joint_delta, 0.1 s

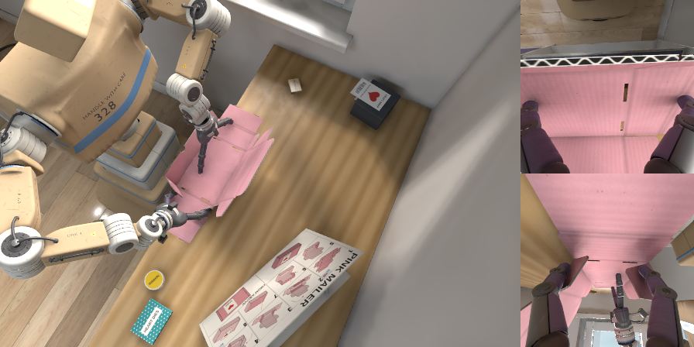R joints 110 48 -119 103 -34 27 -23, 419 -166 37, 3 65 -76, -100 2 -2, 106, tips 0 -65 148, 0 58 150. L joints 114 -3 -114 99 -64 6 101, 393 48 -4, 20 -1 -98, 1 100 0, 126, tips 0 101 126, 0 -103 128. Torso joints 416. Base. Camera 755 -367 1152, -15 32 -93, 89 45 1

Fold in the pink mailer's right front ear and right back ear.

R489515508516523483493484t500508501i500491500 L493496495495501496503500t500495503i500507506 B500500500
